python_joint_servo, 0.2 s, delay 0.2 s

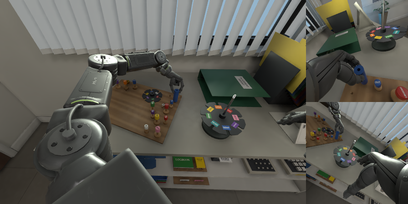R joints -52 144 55 105 120 -36 13, 508 -52 247, -13 12 -98, 71 70 -1, 81, tips 13 -10 103, 18 89 104, 3 90 105, -11 90 102, -24 88 86. L joints 84 64 -97 64 134 -58 -39, 564 389 97, -18 -33 -93, -87 49 0, 20, tips 13 -22 104, 20 -54 106, 5 -55 105, -8 -34 52, -17 -33 46. Torso joints 640. Base. Head 49 45. Camera 108 63 553, 46 54 -71, 76 -65 0
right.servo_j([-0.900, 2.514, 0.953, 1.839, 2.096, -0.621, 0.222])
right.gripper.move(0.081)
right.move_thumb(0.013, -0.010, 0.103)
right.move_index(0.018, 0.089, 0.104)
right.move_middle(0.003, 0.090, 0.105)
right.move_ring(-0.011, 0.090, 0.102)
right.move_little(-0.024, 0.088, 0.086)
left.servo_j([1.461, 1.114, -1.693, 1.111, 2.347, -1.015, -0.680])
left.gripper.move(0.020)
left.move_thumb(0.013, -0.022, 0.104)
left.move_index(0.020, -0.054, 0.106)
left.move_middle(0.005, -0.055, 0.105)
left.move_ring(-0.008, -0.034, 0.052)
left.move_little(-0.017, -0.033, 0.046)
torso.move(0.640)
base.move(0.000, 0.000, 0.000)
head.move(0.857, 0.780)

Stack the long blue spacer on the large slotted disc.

right.servo_j([-0.900, 2.513, 0.953, 1.838, 2.096, -0.621, 0.221])
left.servo_j([1.662, 1.119, -1.737, 1.307, 2.232, -1.018, -0.400])
left.gripper.move(0.006)
left.move_thumb(0.015, -0.037, 0.100)
left.move_index(0.019, -0.046, 0.103)
left.move_middle(0.005, -0.047, 0.102)
left.move_ring(-0.008, -0.034, 0.049)
left.move_little(-0.017, -0.033, 0.044)
head.move(0.855, 0.780)
